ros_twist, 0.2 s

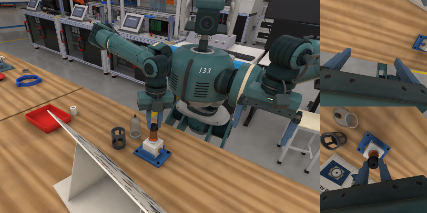R 380 9 142, 1 1 -100, -74 68 0, 25. L 347 319 244, 0 0 -100, 0 -100 0, 110. Base. Camera 852 328 560, -72 -46 -52, -56 82 6

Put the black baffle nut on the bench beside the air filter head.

right_twist: {linear: {x: 0.000, y: 0.000, z: 0.000}, angular: {x: 0.00, y: -0.05, z: 2.01}}
right_gripper: {position: 0.000}
left_twist: {linear: {x: 0.000, y: 0.000, z: 0.000}, angular: {x: 0.00, y: 0.00, z: 0.00}}
left_gripper: {position: 0.110}
cmd_vel: {linear: {x: 0.000, y: 0.000}, angular: {z: 0.00}}
